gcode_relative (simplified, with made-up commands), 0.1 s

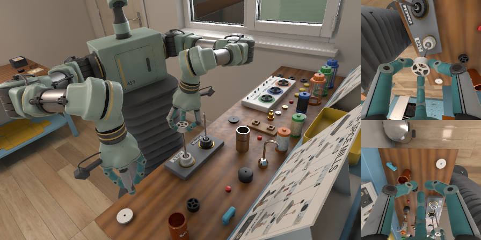R 596 -259 236, 1 0 -100, -97 25 0, 19, tips 0 -18 146, 15 9 146, -15 9 147. L 433 -2 204, -23 -12 -96, 87 42 -26, 37, tips 0 26 146, 23 -13 147, -23 -14 146. Base. Camera 1023 -326 680, -73 39 -56, 54 84 -11

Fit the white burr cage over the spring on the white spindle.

T1 G91 G1 X0.0 Y0.0 Z0.0 A0.0 B0.0 C0.0 S19.6
T2 G91 G1 X0.3 Y0.1 Z-3.3 A0.2 B-0.1 C0.0 S22.7
